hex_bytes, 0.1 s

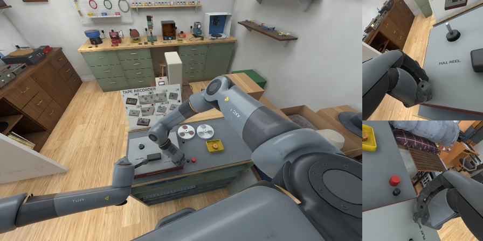R -20 664 287, 0 100 0, 80 0 -59, 20, tips 17 27 124, 25 64 125, 6 64 125, -13 41 66. L -277 666 233, -1 100 0, 70 0 -71, 19, tips 17 -29 124, 25 -64 125, 6 -65 125, -14 -61 121. Base. Head -19 49. Camera 752, 0 75 66, 100 0 0

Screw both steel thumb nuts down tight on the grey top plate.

8077FC7FC7FE801A61F197FF8357F57FF7DD7F68008137F78008008008008008008067FEA5BF6B80080080080080E7F6800800800800800800800800800800800
